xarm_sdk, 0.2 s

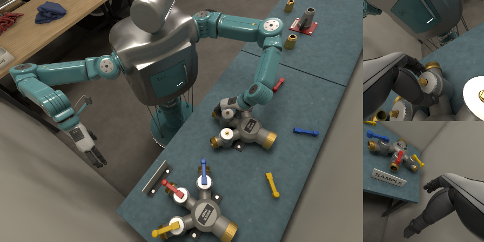R 403 -411 241, 0 0 -100, 100 0 0, 96, tips 15 -12 123, 21 106 124, 4 106 125. L 461 142 92, 2 -1 -100, 71 71 0, 57, tips 17 -8 125, 24 -81 125, 6 -80 126. Base. Camera 821 -190 878, -49 14 -86, 47 87 -12
right.set_servo_cartesian([403.0, -411.3, 241.2, -179.9, 0.1, 90.0])
right.set_gripper_position(850)
right.move_thumb(15.1, -12.0, 123.1)
right.move_index(21.2, 105.6, 124.2)
right.move_middle(4.1, 106.3, 125.3)
left.set_servo_cartesian([461.0, 142.4, 92.3, 179.9, 1.1, 135.0])
left.set_gripper_position(507)
left.move_thumb(16.7, -8.1, 124.6)
left.move_index(23.7, -81.1, 125.5)
left.move_middle(5.6, -79.5, 125.7)
base.move(0.0, 0.0, 0.0)

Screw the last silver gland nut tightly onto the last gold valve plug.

right.move_thumb(15.0, -12.0, 123.1)
left.set_servo_cartesian([461.0, 142.4, 92.3, 179.9, 0.7, 135.0])
left.set_gripper_position(602)
left.move_thumb(15.7, -5.4, 124.6)
left.move_index(23.7, -87.3, 125.5)
left.move_middle(6.1, -88.6, 125.2)
